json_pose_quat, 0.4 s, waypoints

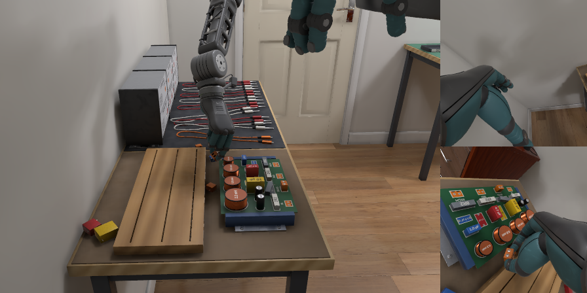R 360 -253 76, 20 -10 -97, -1 99 -10, 7, tips 15 31 124, 16 62 125, 7 45 63, -11 43 56. L 449 242 459, 0 0 -100, -100 0 0, 96, tips 15 12 123, 21 -106 124, 4 -106 125, -12 -107 122. Base. Camera 702 497 514, -38 -81 -45, -90 43 -1
{"right": {"position": [0.360, -0.253, 0.076], "rotation": [0.103, -0.012, 0.993, -0.051], "gripper": 0.007, "thumb": [0.015, 0.031, 0.124], "index": [0.016, 0.062, 0.125], "middle": [0.007, 0.045, 0.063], "ring": [-0.011, 0.043, 0.056]}, "left": {"position": [0.449, 0.242, 0.459], "rotation": [0.000, -0.707, 0.707, 0.000], "gripper": 0.096, "thumb": [0.015, 0.012, 0.123], "index": [0.021, -0.106, 0.124], "middle": [0.004, -0.106, 0.125], "ring": [-0.012, -0.107, 0.122]}, "base": [0.000, 0.000, 0.000]}

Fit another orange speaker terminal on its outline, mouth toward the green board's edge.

{"right": {"position": [0.341, -0.246, 0.076], "rotation": [0.051, -0.167, 0.983, -0.047], "gripper": 0.000, "thumb": [0.017, 0.043, 0.120], "index": [0.017, 0.050, 0.121]}}
